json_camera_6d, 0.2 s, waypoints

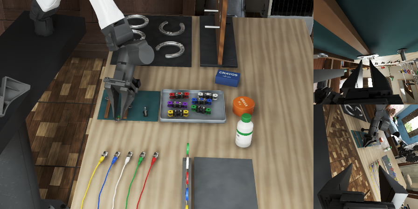R -362 -39 1379, 78 20 60, 63 -18 -76, 75. L -115 32 1580, -21 96 -19, 96 17 -22, 20. Camera 1004, 0 -79 -61
{"right": {"position": [-0.362, -0.039, 1.379], "rotation": [0.042, -0.962, 0.269, 0.627, -0.185, -0.757], "gripper": 0.075}, "left": {"position": [-0.115, 0.032, 1.580], "rotation": [0.174, 0.233, 0.957, 0.962, 0.168, -0.215], "gripper": 0.020}}

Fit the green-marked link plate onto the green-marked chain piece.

{"right": {"position": [-0.362, -0.039, 1.379], "rotation": [0.041, -0.962, 0.269, 0.627, -0.185, -0.757], "gripper": 0.075}, "left": {"position": [-0.116, 0.031, 1.580], "rotation": [0.175, 0.233, 0.957, 0.961, 0.170, -0.217], "gripper": 0.012}}
